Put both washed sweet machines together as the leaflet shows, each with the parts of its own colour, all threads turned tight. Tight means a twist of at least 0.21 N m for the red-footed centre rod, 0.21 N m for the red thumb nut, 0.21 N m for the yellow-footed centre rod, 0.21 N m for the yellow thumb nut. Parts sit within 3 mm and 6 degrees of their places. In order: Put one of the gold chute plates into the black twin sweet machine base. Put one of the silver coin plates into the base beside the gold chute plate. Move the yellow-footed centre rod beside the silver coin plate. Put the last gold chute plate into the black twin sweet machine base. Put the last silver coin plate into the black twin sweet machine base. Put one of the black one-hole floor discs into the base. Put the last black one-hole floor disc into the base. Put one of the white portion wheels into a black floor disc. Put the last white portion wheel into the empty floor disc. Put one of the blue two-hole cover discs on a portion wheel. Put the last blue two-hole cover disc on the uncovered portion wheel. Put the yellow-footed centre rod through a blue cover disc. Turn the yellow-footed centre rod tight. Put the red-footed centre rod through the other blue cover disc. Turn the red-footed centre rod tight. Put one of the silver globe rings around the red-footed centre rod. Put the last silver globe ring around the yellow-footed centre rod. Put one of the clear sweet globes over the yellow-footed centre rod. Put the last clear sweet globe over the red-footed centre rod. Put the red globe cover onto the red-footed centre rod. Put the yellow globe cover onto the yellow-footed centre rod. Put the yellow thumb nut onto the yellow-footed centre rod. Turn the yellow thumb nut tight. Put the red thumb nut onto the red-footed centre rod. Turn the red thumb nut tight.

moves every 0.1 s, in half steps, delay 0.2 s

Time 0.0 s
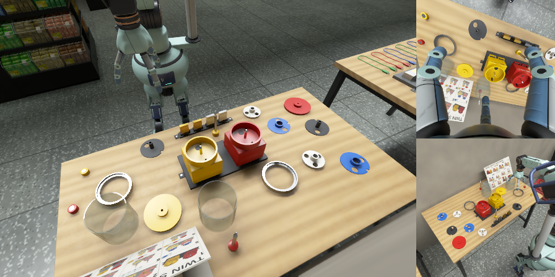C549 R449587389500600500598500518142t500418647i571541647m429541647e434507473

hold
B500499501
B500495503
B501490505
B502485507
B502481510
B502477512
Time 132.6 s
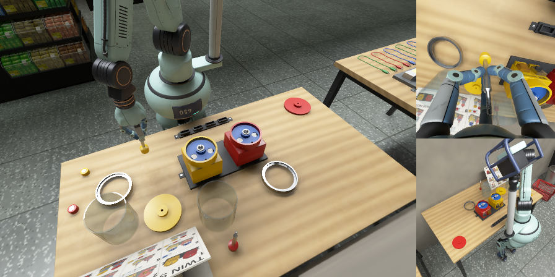C549 R438632368499600499599501516005t500491645i510506646m491506646e457501415

R601452490501418498500
R605454489501416498500
R603460489501416498500
R605464489501416498500
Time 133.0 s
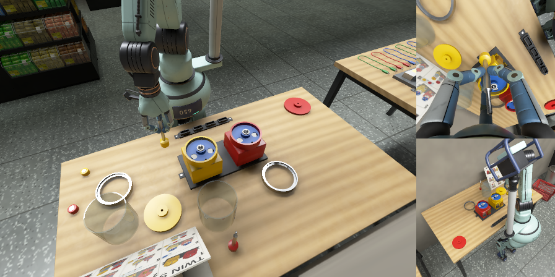C549 R460621367499600500571501570005t500491645i510506646m491506646e466497426

R599474490501420498500
R583492491501434498500
R564510492499450498500
R538520495499468498500
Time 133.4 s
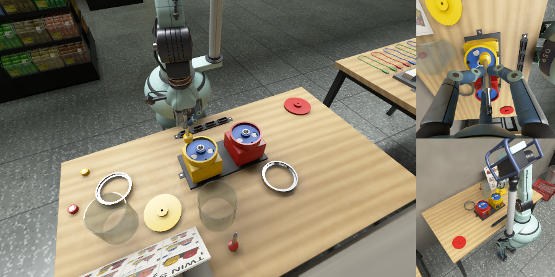C549 R481615365499600500518500598005t500491645i510506646m491506646e470496430

R516522497501486498500
R504514499
R502506499499500498500
hold
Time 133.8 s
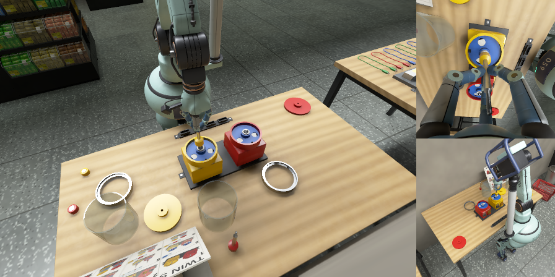C549 R489618364499600500498500600005t500491645i510506646m491506646e472497426

hold
hold
R500508500499500498500
R502516501498500499500t501524484i464481466
R502518501
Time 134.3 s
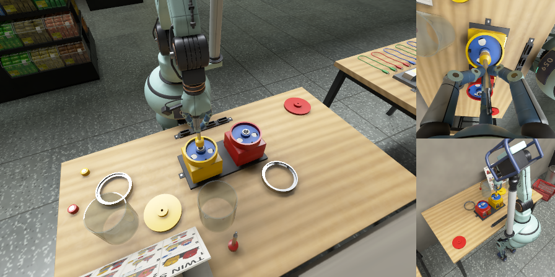C549 R489619364500600500498500600005t500491645i510506646m491506646e473497425

R501514502
R500508500
hold
Rt500527481i466481469m534481469
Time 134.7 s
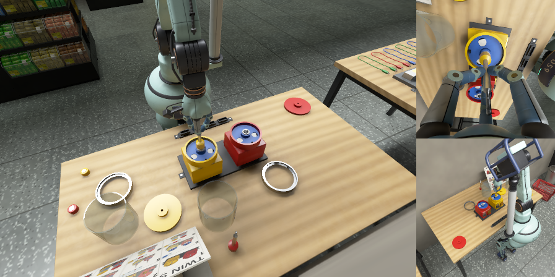C549 R489623364500600499498501600005t500491645i510506646m491506646e473498423

hold
hold
R499502502500528500500t500523485i470483475m530484475
R499502502502558499500t500520487i473485479m527485479
R499502502501586498500t500518489i476487482m525487482
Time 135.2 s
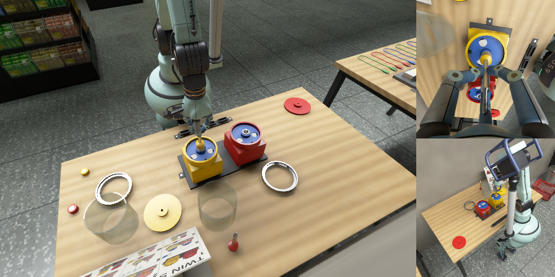C549 R489623363500600499498501600005t500490646i510505646m491505646e473498423

R499502502499608498500t500517490i477488484m523488484
R499502502502616499500t500516491i478488485m522488485
R499502502502618499500i479489485m522489485
R499504502502618499500t500515491i479489486m521489485
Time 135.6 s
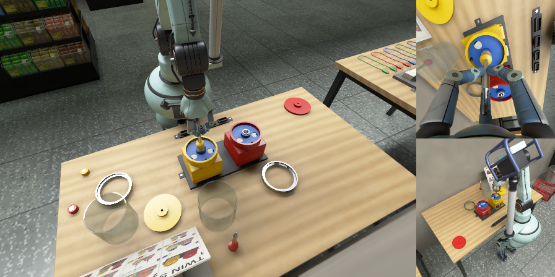C549 R489623363501600498555501584005t500489646i510505646m490505646e473498423

R501504504502618499500t500515492i480490487m521489486
R501502502502618499500t500514492
R499502502502620499500
R499504502501620498500m520489486
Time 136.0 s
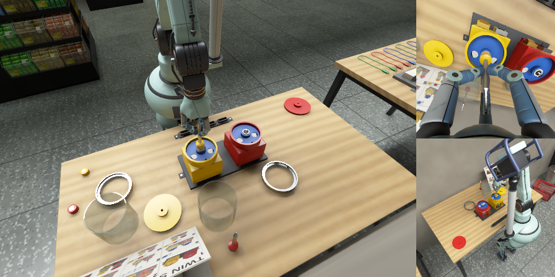C549 R489623363501600499598500521006t500489646i510505646m490505646e473498423

R501504502501618498500
R501502502502618499500
R501502502502620499500
R501504502502618499500
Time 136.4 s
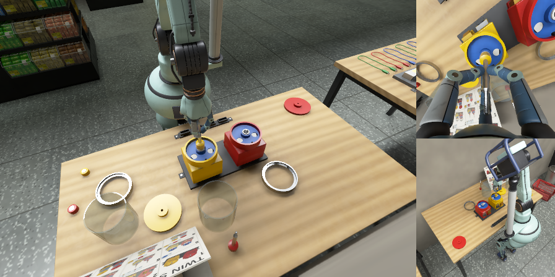C549 R489623363501600499571498429006t500489646i510505646m490505646e473498423

R501502502502618499500
R501502502500620500500
R501504502500620500500
R501502502501620498500i479490486m520488486
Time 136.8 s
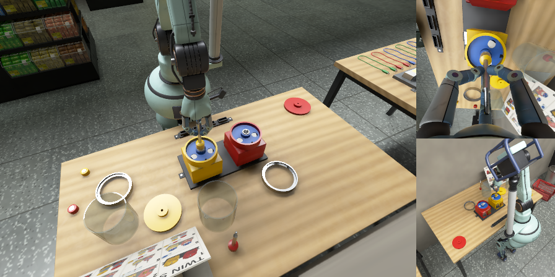C549 R489623364500600499489499401006t500489646i510505646m491505646e473498423

R501502502501620498500
R501502502502618499500
R501502502500618500500t500515492i478489485m521488485
R501502502500616500500
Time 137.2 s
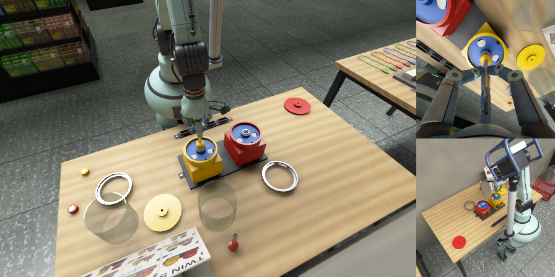C549 R489623364501600499416500446006t500489646i510505646m491505646e473498423

R498502501501618498500
R498502501501618498500
R501502502502616499500i477491485m520488486
R499502502500594500500
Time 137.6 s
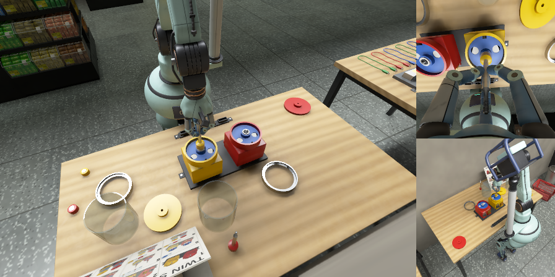C549 R489623364501600499405501531006t500489646i511505646m491505646e473498423

R499502502500570500500
R499502502502540499500t500515492i478492486m519488487
hold
hold
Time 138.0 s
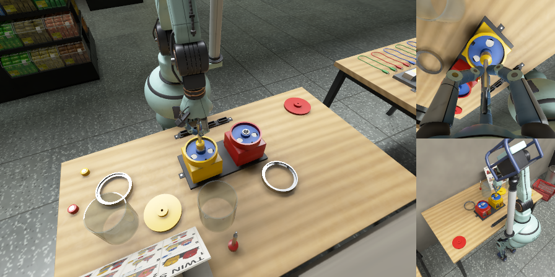C549 R489623364501600498449502586006t500489646i511504646m491505646e473498423

R499504502501496502500t500511494i483494491m514491491
R499504502501490502500t500504498i494498497m505497497
R499504502500468500500t500499500i501500500m499501500
R499504502500442500500t500497500i503502500m498502500
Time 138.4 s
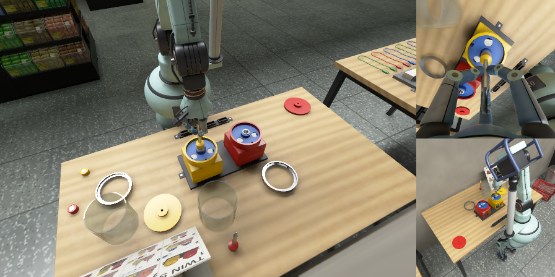C549 R489623364501600499454501589006t500489646i510504646m491505646e473498423

R500502500500414500500t500495500i504502500m496503500
R500502500500392500500t500490500i509506500m490507500
R500500500498386501500m491505500
R500500500498384501500t500495500i505504500
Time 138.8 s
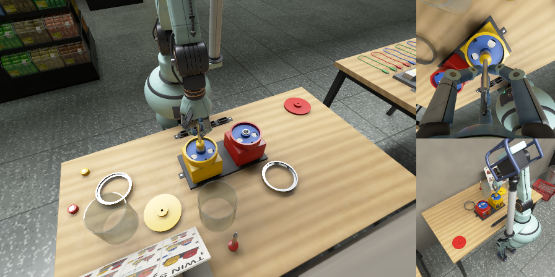C549 R489624364501600499422501563012t500485646i513506646m489506646e473498423

R500500500498384501500
R500500500499384502500
R500500500501382502500
R500500500500384500500
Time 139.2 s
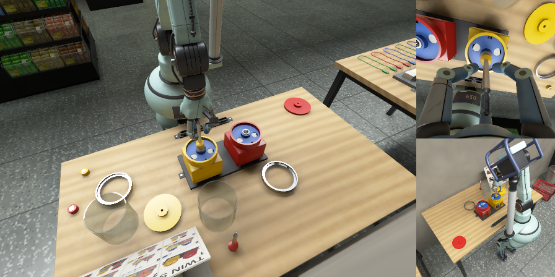C549 R489624364501600499402501480030t500477646i520511646m480511646e473498423

R499500498500382500500
R500500500498382501500
R500500500498382501500
R500500500501384502500
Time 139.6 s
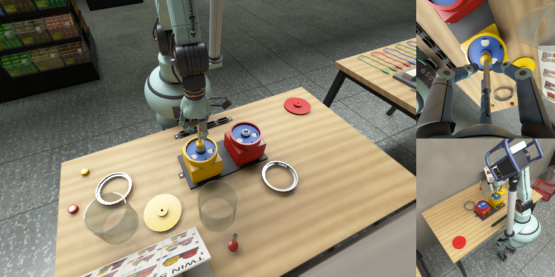C549 R489624364501600499453499412030t500477646i520511646m480511646e473498423

R500500500501384502500
R500500500500382500500
R500500500498384501500
R500500500498384501500t500505500i496498500m504498500
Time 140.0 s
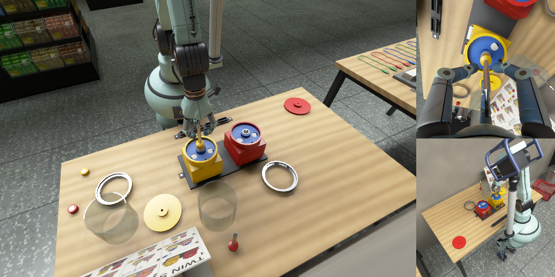C549 R489624364500600499539499408030t500477646i520511646m480511646e473498423

R500500500501382502500
R500500500501384502500t500505500
R500500500498384501500t500502499i497499499m503499499
R500500500498384501500t500509496i488494494m512493494
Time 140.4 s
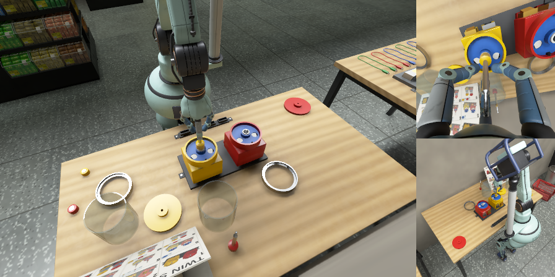C549 R489624364501600499596499472024t500480646i518510646m482510646e473498423

R500500500498382501500t500503499i497498499m503498499
R500500500501384502500t500507497i491495496m509495496
R500500500499384502500t500514493i484491490m518491489
R500500500498386501500t500524485i473484478m529484477
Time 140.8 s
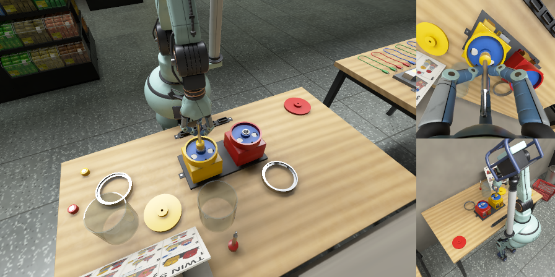C549 R489624364501600499588500548011t500486644i511507643m488507644e473498423

R500500500500406500500t500523485i475484477m529485476
R501500502500436500500i476484478
R502498501500488500500t500520487i479485482m526488480
R502498501500542500500t500521486i478485481m527488479
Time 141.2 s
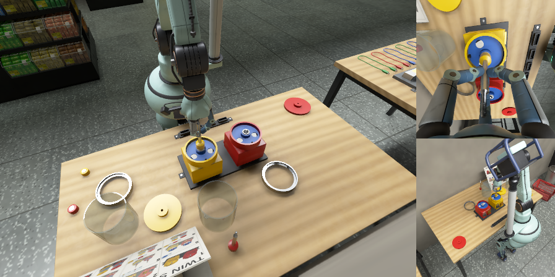C549 R489624364501600499515501599005t500489644i507506642m490504643e473498422

R501500502500582500500t500522485i476484479m528486477
R501500502500608500500
R500498500502620499500m526484477
R500498500501620498500
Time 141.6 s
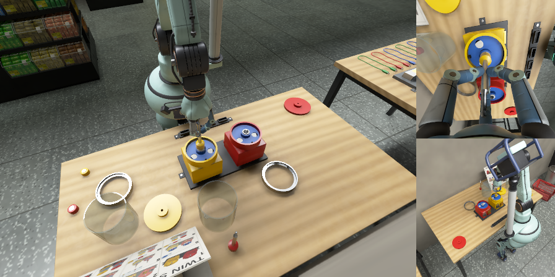C549 R489624364500600499535501594005t500489644i508504643m491506643e473498423

R501500502499618498500
R499500502502616499500i474487478
R499498502502618499500
R499498502502618499500
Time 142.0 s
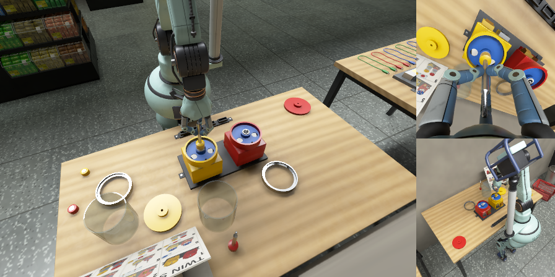C549 R489624364501600498595500531005t500489644i509503643m491506643e473498423

R499500502501618498500
R499500502499616498500
R499498502500618500500
R499498502502618499500i473487478m525482477
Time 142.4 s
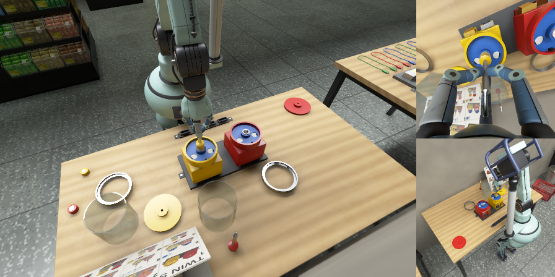C549 R489624363501600499584499446005t500489643i509504643m491507643e473498422

R499500502501618498500
R499498502501616498500
R499498502502618499500
R499500502502618499500t500521486i472488477m524481477
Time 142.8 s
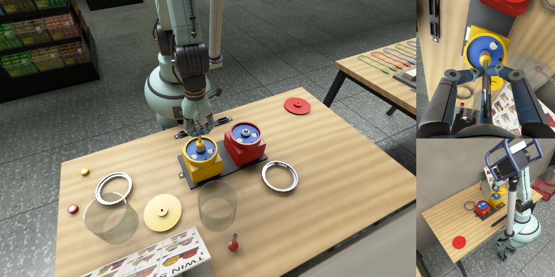C549 R489624363501600499511499401005t500489643i510504643m492507643e473498422

R499498502500616500500
R499498502500616500500
R499498504499618498500
R499498502499620498500
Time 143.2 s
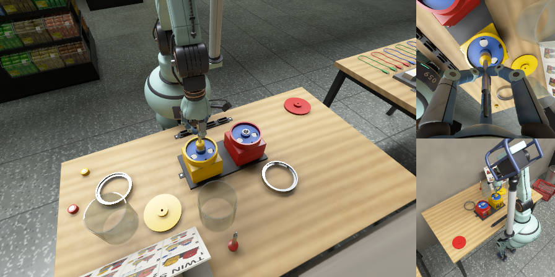C549 R489624363500600499430499429005t500489643i510504643m492507643e473498422

R501498502502618499500
R501498502502616499500
R501498502500616500500i471489477
R501498504499614498500
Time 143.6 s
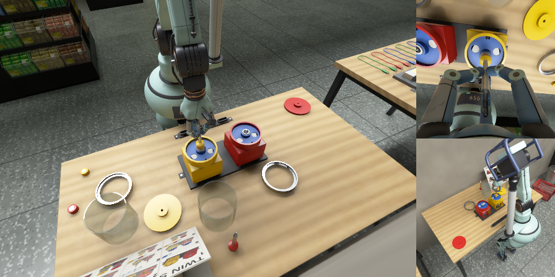C549 R489624363500600499401501511005t500489643i510504643m492506643e473498422

R501498502499596498500
R501498502502572499500
R501498502502540499500
R501498502500514500500
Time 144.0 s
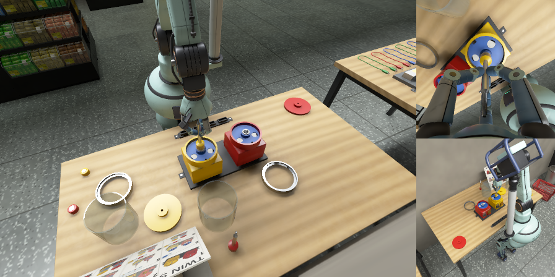C549 R489624363501600498439502580005t500489643i509504643m491506643e473498422

hold
Rt501521486i471490478m524481478
Rt501517490i478491484m519486484
R501498502500496500500t500506497i491497496m507494496
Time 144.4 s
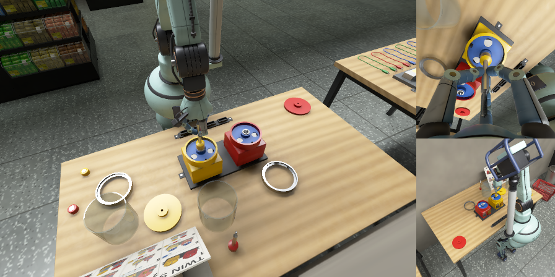C549 R489624363501600499455501589005t500489643i509504643m491506643e473498422

R501498502500488500500t500499500i501500500m499501500
R501500502500468500500t500497500i502501500m497502500
R501500502500444500500t500496500i503502500m497502500
R501500502500416500500
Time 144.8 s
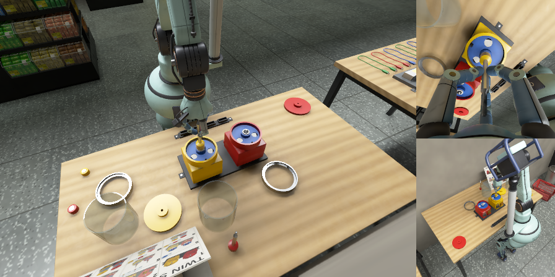C549 R489624364501600499451501587008t500487644i511504643m490506644e473498422

R500500500498392501500
R499500498498384501500
R500500500498384501500t500501500
R500500500501382502500t500499500i502501500m498501500
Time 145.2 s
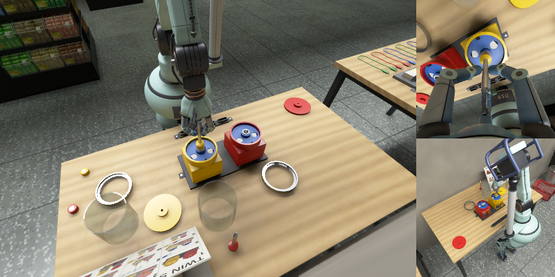C549 R489624364501600499410501544015t500484644i513506644m488508644e473498423

R500500500501384502500i502502501m498501501
R500500500500382500500m498501501
R500500500500384500500t500497501i503502501m497501501
R500500500498384501500t500496502i503503502m496502502
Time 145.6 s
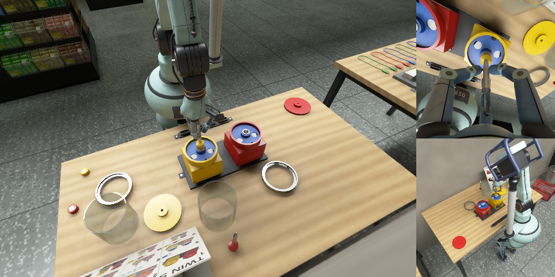C549 R489624364500600499409500459017t500483644i515507644m486509644e473498422

R500500500498384501500t500496502i504503502m495502502
R500500500500384500500t500497501
R500500500501384502500
R499500498499384502500
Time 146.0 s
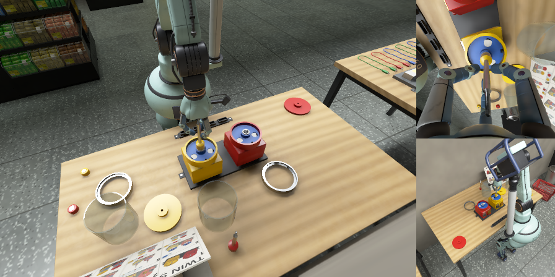C549 R489624364501600498474499403025t500479646i518510646m483511646e473498423

R500500500498382501500
R500500500500382500500
R500500500501382502500t500504500i496498500m504498500
R500500500501382502500
